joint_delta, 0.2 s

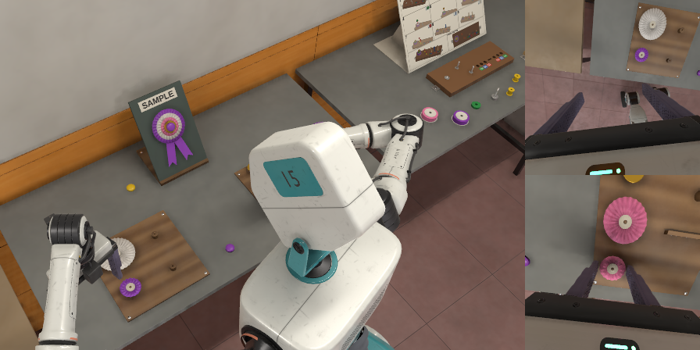R joints 57 77 -69 126 -103 85 65, 341 -329 810, 0 0 -100, -29 -96 0, 62. L joints 108 53 -85 101 -75 107 -130, 439 271 1038, 0 0 -100, 0 -100 0, 128. Torso joints 317. Base. Camera -184 558 2251, 35 -51 -79, -79 -61 4

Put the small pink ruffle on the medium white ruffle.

R500500500500500500500483
